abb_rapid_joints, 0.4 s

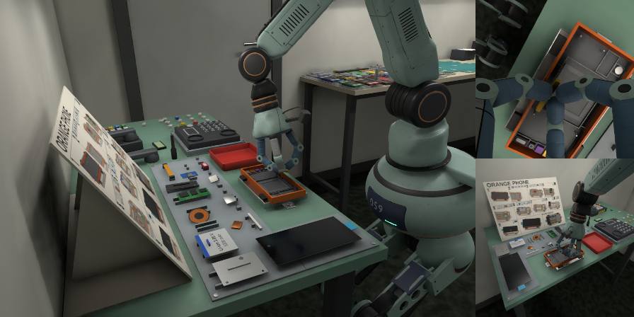R joints 10 9 114 22 58 -24, 366 11 45, -13 31 -94, 99 4 -13, 5, tips 0 -11 132, 8 5 131, -8 5 131. Torso joints 119. Base. Camera 739 673 394, -34 -86 -38, -92 38 -4
MoveAbsJ [9.6,8.6,114.0,21.7,58.5,-24.3], vmax, fine, tool0;
g_MoveTo 4.7;
Set_thumb [0.0,-11.5,132.3];
Set_index [8.1,5.5,131.0];
Set_middle [-8.2,5.5,131.4];
Set_torso [118.6];
Set_base [0.0,0.0,0.0];

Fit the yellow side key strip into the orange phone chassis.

MoveAbsJ [9.6,8.5,115.5,23.7,58.4,-25.8], vmax, fine, tool0;
g_MoveTo 2.1;
Set_thumb [0.0,-9.5,131.2];
Set_index [8.0,5.0,131.0];
Set_middle [-8.1,4.4,131.0];
Set_base [0.1,-0.2,0.0];
